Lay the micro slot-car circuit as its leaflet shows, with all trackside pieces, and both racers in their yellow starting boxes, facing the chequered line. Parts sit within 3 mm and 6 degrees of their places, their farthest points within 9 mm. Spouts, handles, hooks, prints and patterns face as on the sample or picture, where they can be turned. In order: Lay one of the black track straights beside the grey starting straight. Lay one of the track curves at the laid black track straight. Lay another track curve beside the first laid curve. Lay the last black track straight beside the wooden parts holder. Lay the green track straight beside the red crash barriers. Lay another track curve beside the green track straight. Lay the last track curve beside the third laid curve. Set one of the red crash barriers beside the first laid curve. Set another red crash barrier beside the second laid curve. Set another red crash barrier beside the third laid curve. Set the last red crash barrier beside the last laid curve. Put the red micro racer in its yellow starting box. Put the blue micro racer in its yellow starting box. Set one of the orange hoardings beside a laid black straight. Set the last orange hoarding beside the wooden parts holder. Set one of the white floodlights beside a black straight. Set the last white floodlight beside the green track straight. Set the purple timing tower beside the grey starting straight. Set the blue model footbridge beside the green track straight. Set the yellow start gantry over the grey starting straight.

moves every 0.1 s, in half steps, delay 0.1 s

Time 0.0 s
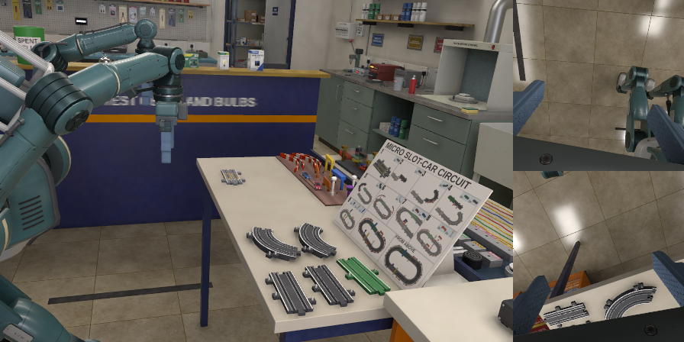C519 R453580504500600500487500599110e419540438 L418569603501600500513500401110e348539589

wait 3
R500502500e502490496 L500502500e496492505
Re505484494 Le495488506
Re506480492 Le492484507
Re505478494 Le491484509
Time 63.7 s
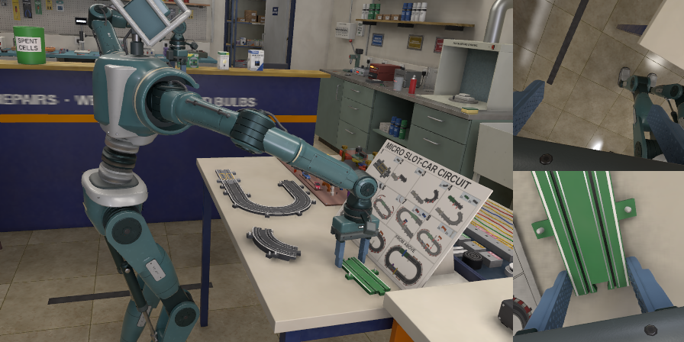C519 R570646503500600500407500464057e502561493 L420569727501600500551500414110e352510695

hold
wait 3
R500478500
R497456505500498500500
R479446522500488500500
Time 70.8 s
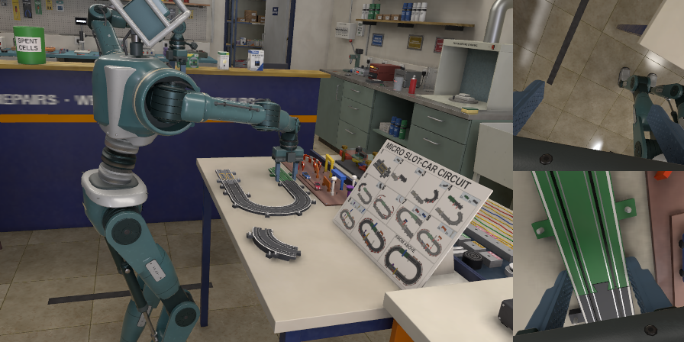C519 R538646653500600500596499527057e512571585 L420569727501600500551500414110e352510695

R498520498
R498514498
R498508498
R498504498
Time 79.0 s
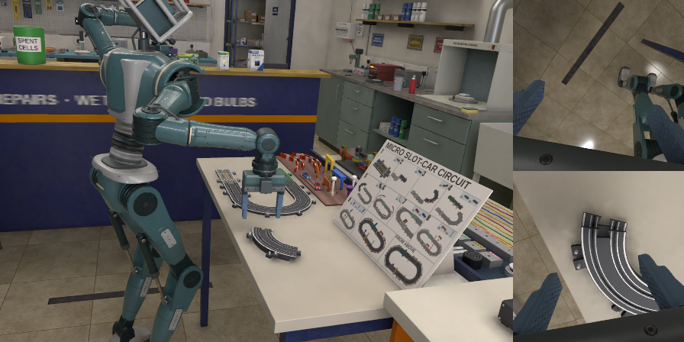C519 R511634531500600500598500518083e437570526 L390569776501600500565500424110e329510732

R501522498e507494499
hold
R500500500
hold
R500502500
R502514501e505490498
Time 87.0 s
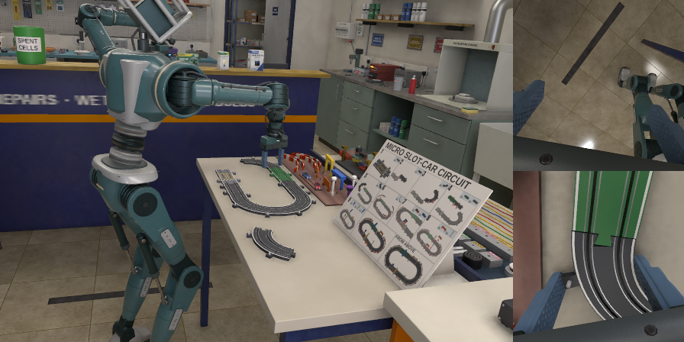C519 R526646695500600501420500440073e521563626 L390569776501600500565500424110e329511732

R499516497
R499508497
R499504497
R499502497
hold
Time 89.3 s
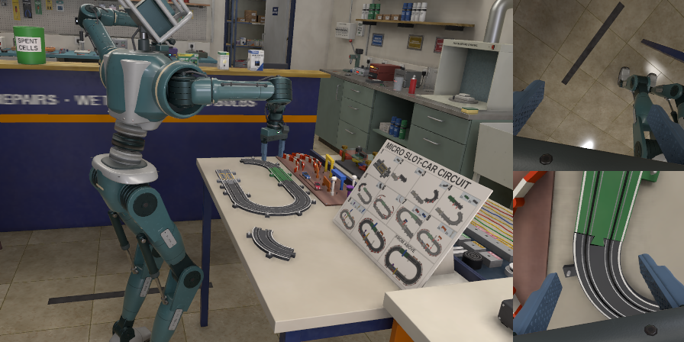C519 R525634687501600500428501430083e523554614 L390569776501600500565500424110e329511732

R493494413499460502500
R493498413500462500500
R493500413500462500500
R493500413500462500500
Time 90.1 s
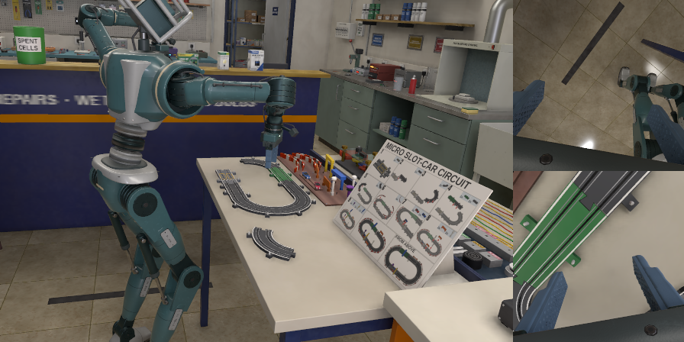C519 R522632650500600500477500403071e520553577 L390569776501600500565500424110e329510732

R493500413499460502500e462512413
R493500413498460499500e455514410
R493500413498462499500
R495498413500462500500
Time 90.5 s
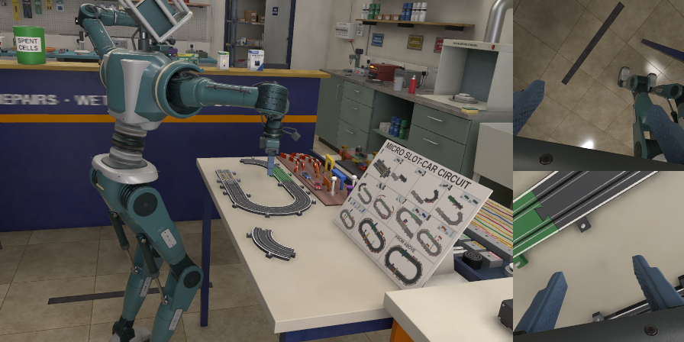C519 R521632631501600500506500400071e510556558 L390569776501600500565500424110e329510732

R495500412499462502500
R495500412500460500500
R493500411498460499500
R493500411498462499500
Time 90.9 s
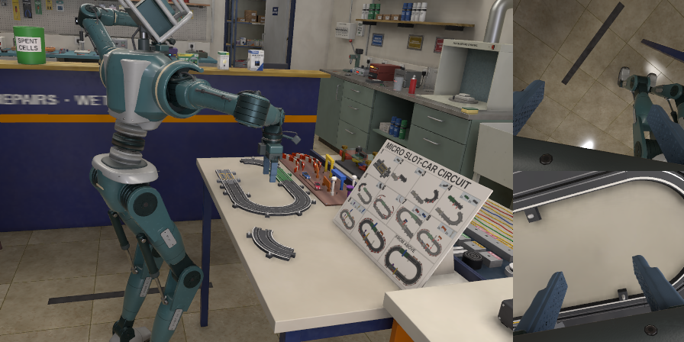C519 R520632613500600501533501406071e494561541 L390569776501600500565500424110e329510732

R493500413498462499500
R495500413498460499500
R495500413500460500500e412520462
R493500411499460502500e413520469
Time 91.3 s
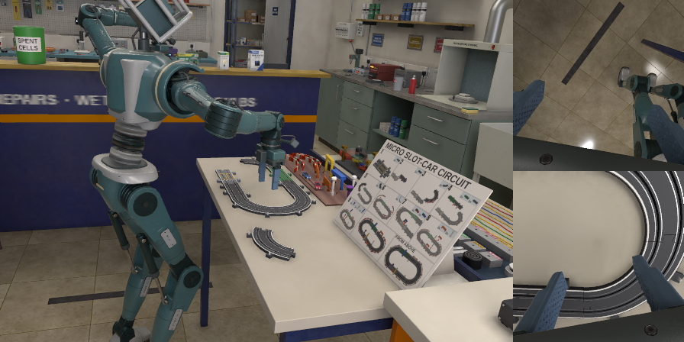C519 R518632594500600500558500419071e476565531 L390569776501600500565500424110e329510732

R493500411500460500500
R493500411498460499500
R495500413498462499500
R495500413497462501500e437496489
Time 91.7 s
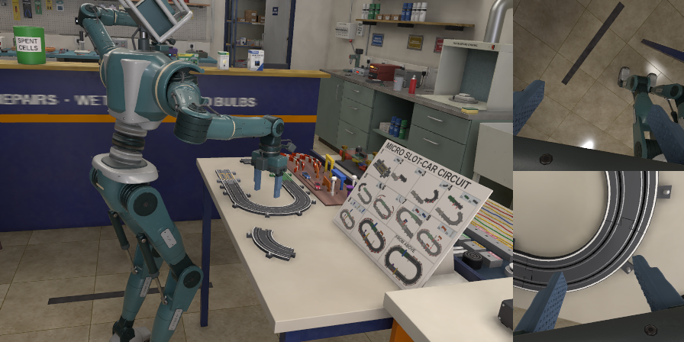C519 R516632576500600500579500438071e459566526 L390569776501600500565500424110e329510732

R493500411499460502500e440496493
R493500411500460500500e441496495
R493502411500460500500e453490498
R495506413500460500500e461490499
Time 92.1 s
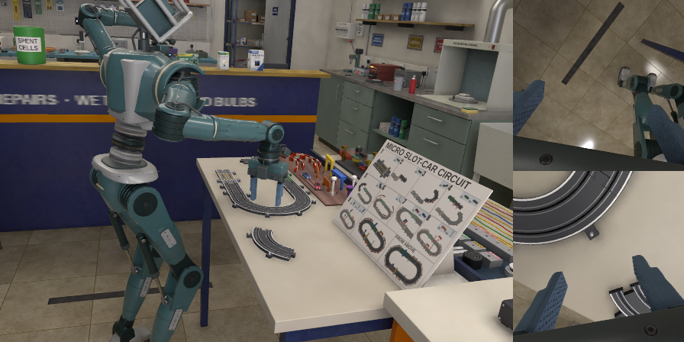C519 R515632557500600500593500463071e447565525 L390569776501600500565500424110e329510732

R495516418498464499500e470496500
R494526426498470499500e478504502
R495534450500480500500
R499532476500490500500
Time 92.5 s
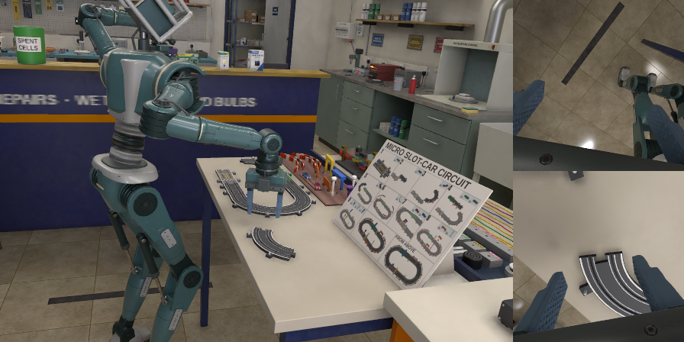C519 R514636540500600500599500486071e442565525 L390569776501600500565500424110e329510732

R501522492
hold
hold
hold
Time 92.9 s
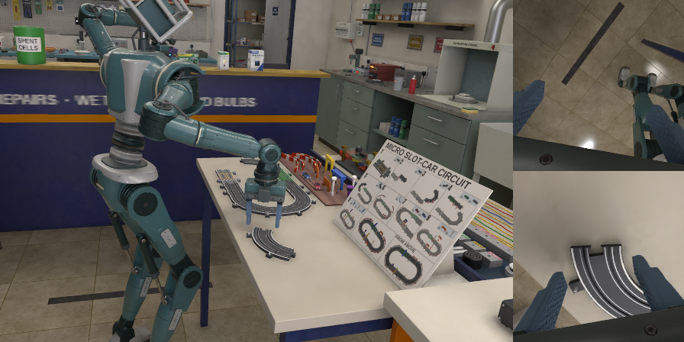C519 R514640539500600500599500488071e442566525 L390569776501600500565500424110e329510732

R500512500
R500524500
R500526500
R500522500
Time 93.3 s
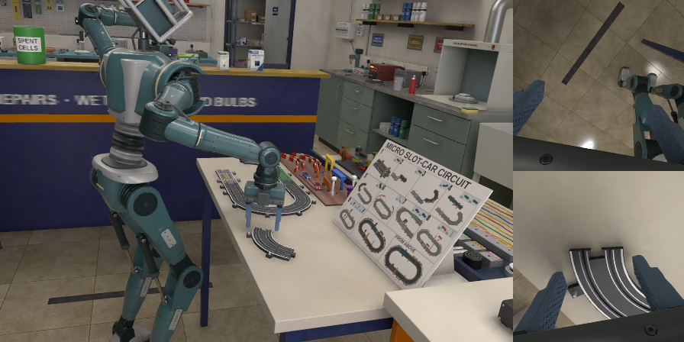C519 R514644539500600500599500488071e443566525 L390569776500600500565500424110e329510732

R500518500
R502516501
R500510500
hold
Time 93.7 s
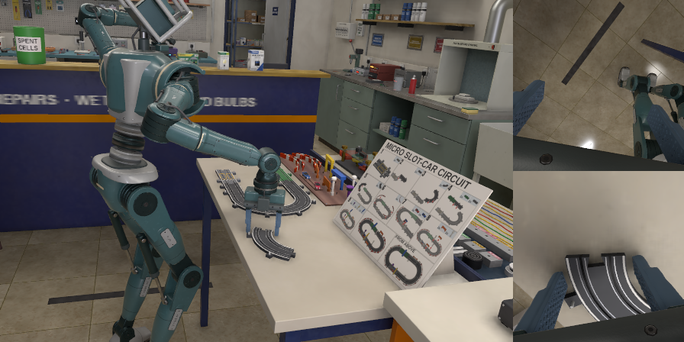C519 R514647539500600500599500488071e444567525 L390569776500600500565500424110e329510732

hold
R500500500500500500476
R500500500
hold
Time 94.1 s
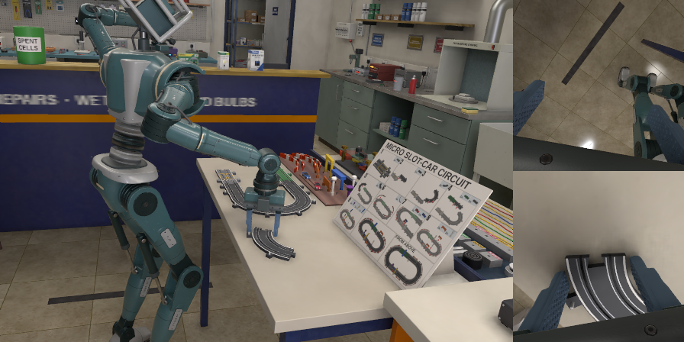C519 R514647539500600500599500488058e444567525 L390569776500600500565500424110e329510732

hold
hold
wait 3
R500478500e496498500
R499456508500502500500e489494500
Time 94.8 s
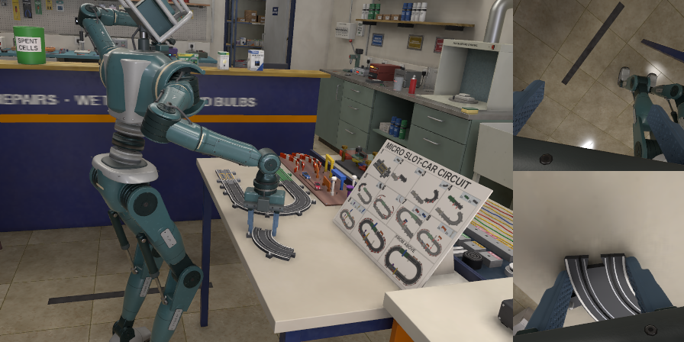C519 R514646539500600500599500488057e444567525 L390569776500600500565500424110e329510732

R497444538500506500500e494492500
R496448572500512500500e503492499
R495466597500516500500e522498500
R494486610500518500500e537504500
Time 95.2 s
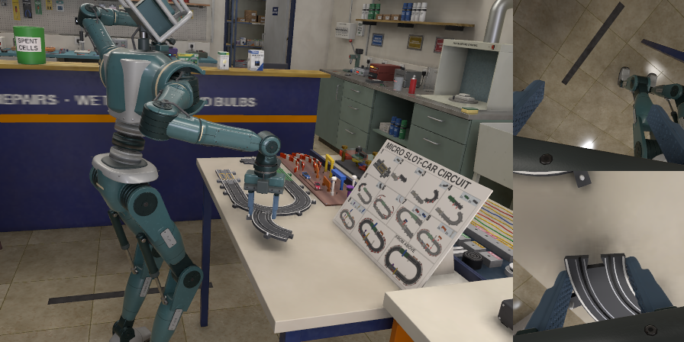C519 R513635552500600500598500480057e444565525 L390569776501600500565500424110e329510732

R494498614500520500500e553510502
R491500615502522501500e561508504
R490500615502520501500e574506509
R488502614500520500500e583506513
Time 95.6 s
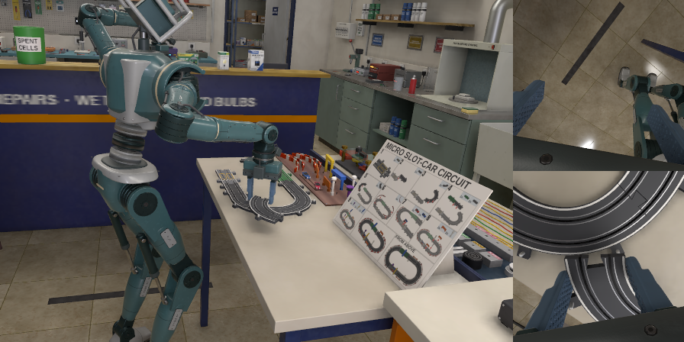C519 R511635576500600500594500466057e457567526 L390569776500600500565500424110e329510732

R488500614500522500500e596502520
R485500615502522501500e606496531
R483500614502520501500
R484500612501520498500
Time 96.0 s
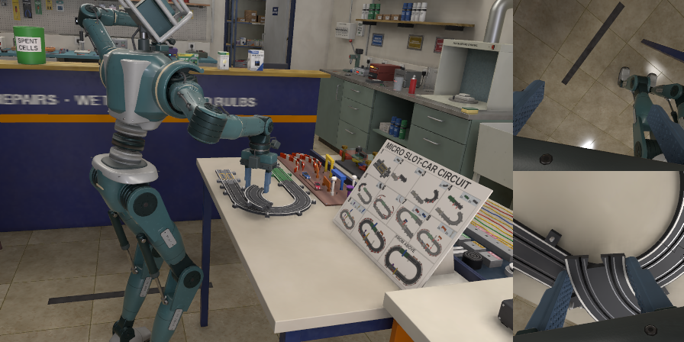C519 R508635600500600500588500453057e479566532 L390569776500600500565500424110e329510732

R483500614502522501500
R481500615502522501500
R479500615502522501500
R480500613500520500500
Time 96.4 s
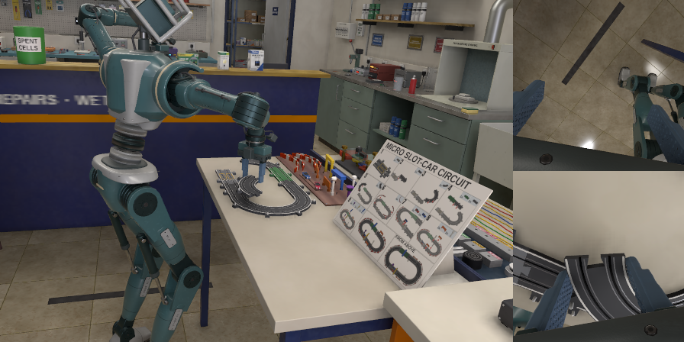C519 R505635624500600500580499440057e506558552 L390569776500600500565500424110e329510732

R480498613502520501500
R479500615502520501500
R477500614500522500500
R477500614500522500500
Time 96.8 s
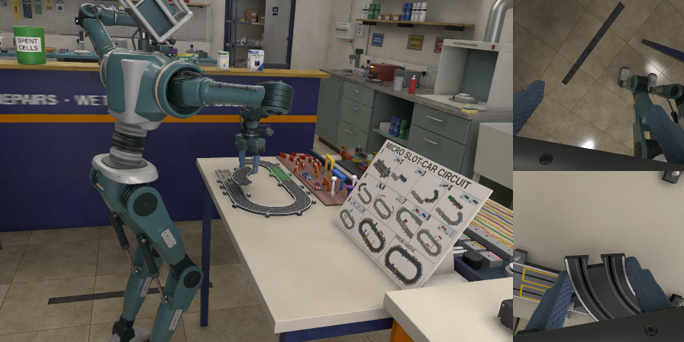C519 R500635648500600499570499429057e521554581 L390569776500600500565500424110e329510732

R478498612502520501500
R476500611502520501500e511502621
R476500611500520500500e500502621
R475500613501520498500e491504617 Le500500500
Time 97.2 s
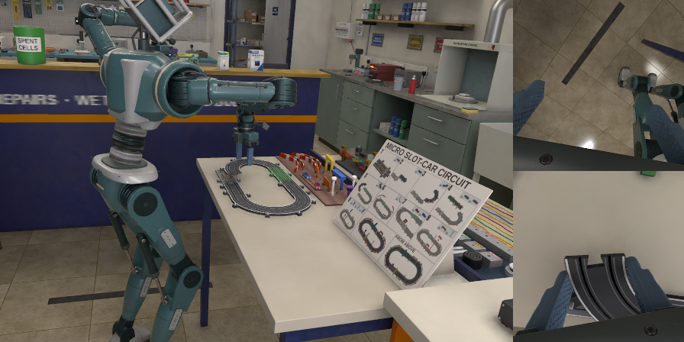C519 R495636671500600499559500419057e524555607 L390569776500600501565500424110e329511732

R475498613501520498500e482508612
R476502611502520501500e476510605 Le499494502
R477516597500516500500
R483526584500514500500
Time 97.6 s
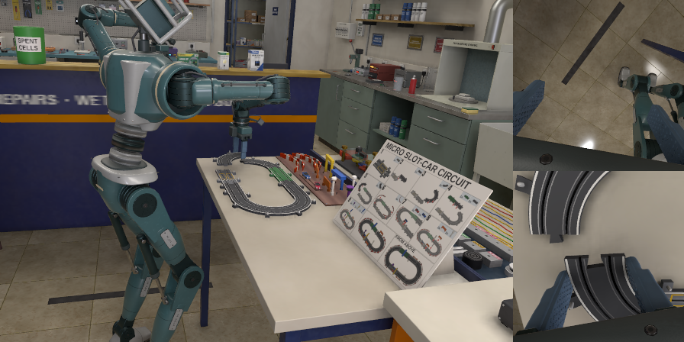C519 R490636694500600499547499412057e519557630 L390569776500600500565500424110e329510732

R489536552
R496532524
R500520506503500499500
R500508500
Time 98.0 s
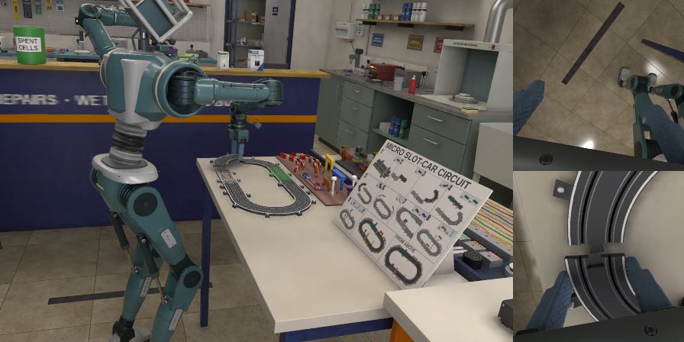C519 R488643702500600500543500410057e516562637 L390569776500600500565500424110e329510732

hold
hold
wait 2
R504502500
R509504499
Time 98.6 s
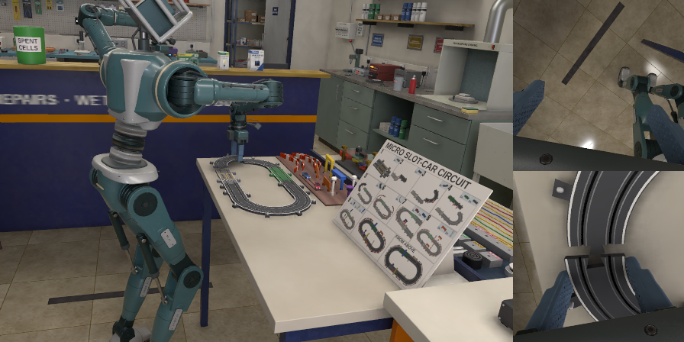C519 R488643702501600500544500410057e516562637 L390569776501600500565500424110e329510732

R509506499
R506504500
R504508502
R502512501
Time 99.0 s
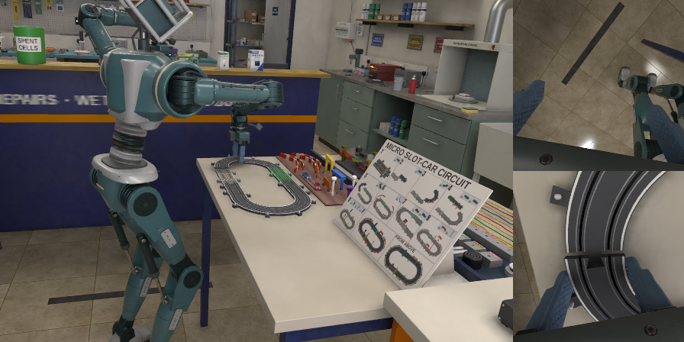C519 R490644702501600500543500410057e516563637 L390569776501600500565500424110e329510732

R500516500
R500516500
R500520500
R500524500
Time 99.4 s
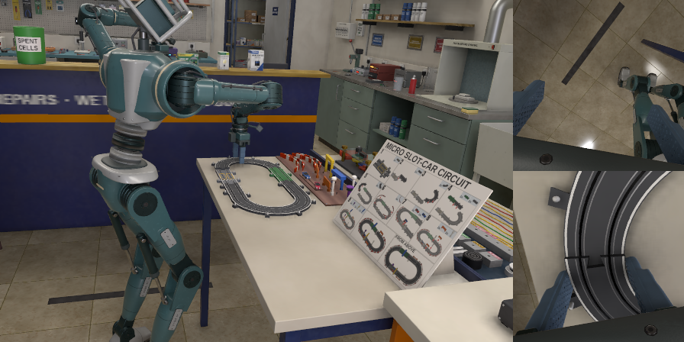C519 R490645702501600499543499410057e516564637 L390569776501600500565500424110e329510732

R500524500
R500520500
R500514500
R500510500
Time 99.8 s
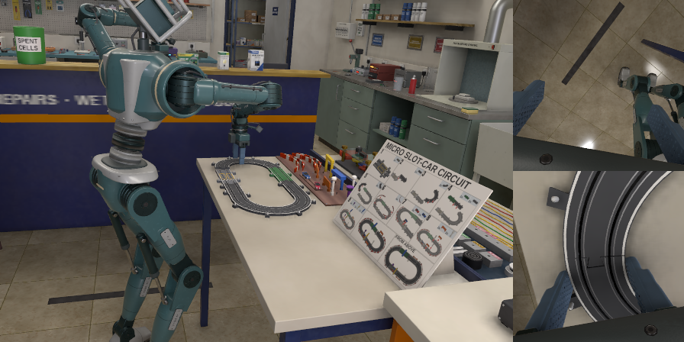C519 R490646702501600499543499410057e516564637 L390569776501600500565500424110e329510732

R500506500
hold
R500504500
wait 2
R500504500502500501511
hold
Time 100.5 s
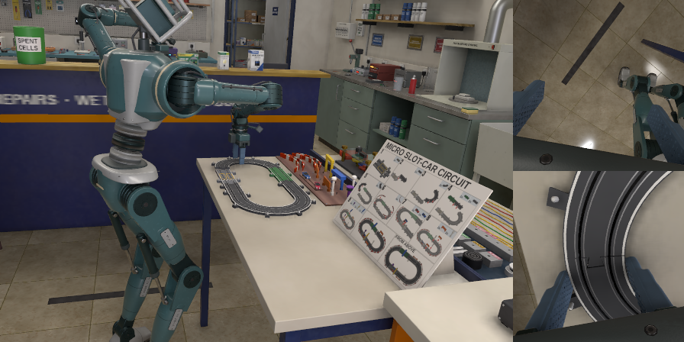C519 R490646702501600499543499410057e516564637 L390569776501600500565500424110e329510732

hold
hold
R499488497500502500500
R496468494500508500500
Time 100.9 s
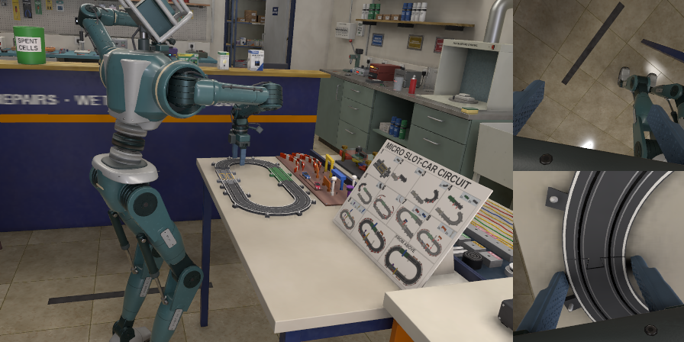C519 R490647702500600499543499410068e516564637 L390569776501600500565500424110e329510732

R487456484500518500500
R473460465500530500500
R462474450500536500460
R456486443500538500460e513482475
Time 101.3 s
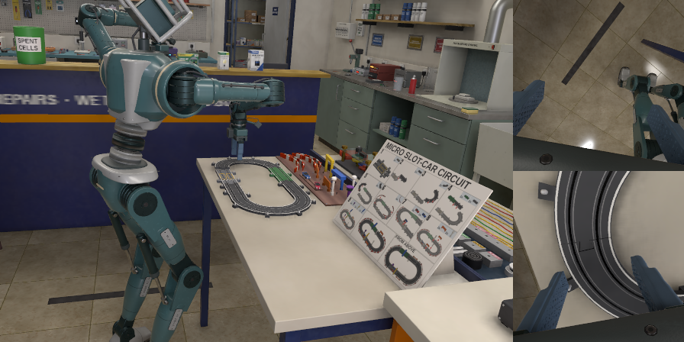C519 R486639696500600500528500404068e518559632 L390569776501600500565500424110e329510732

R455496442500540500460
R455500442500540500468
R461504447499534502500
R469508459499526502500
